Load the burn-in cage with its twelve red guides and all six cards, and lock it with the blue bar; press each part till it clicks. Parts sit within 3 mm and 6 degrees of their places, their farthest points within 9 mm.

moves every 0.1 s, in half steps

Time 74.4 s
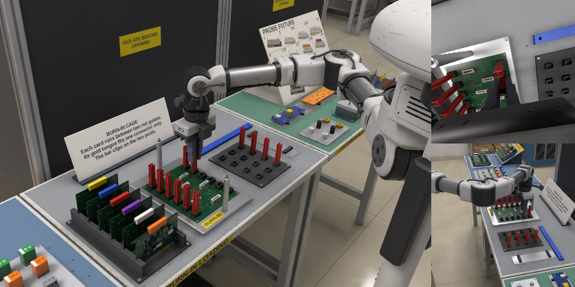C531 R493664503498600500565501576014e584596510

R500494500499502499515
hold
hold
hold
hold
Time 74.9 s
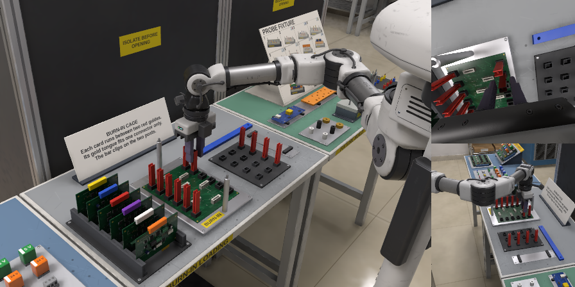C531 R493663503498600500565501576029e584596510

hold
R501490499
R501472499
R504450504
R512436513
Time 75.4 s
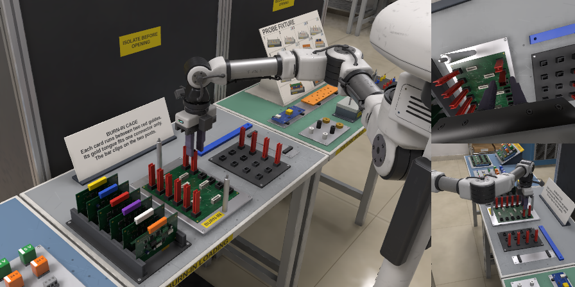C531 R493656503498600500565501576029e584593510

R528440531
R550456555
R565480574500498500500
R573496582
R574506584
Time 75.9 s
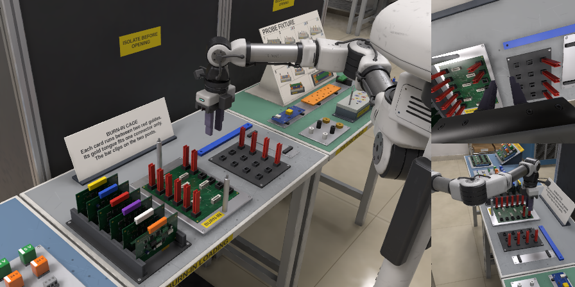C531 R507649519498600500565501576029e597589510

R576508583
R574510584500500497500
R573512582
R566514572
R554518559500498500500
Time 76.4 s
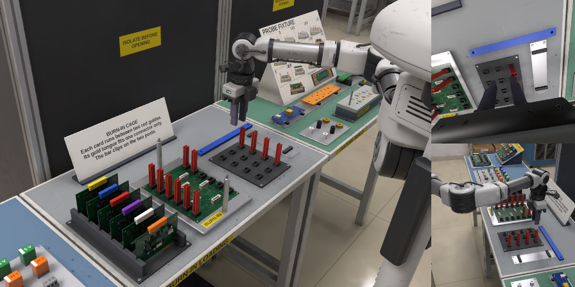C531 R524652539499600500564501576029e610591509

R535520538
R516520518
R504516504
hold
R499504499
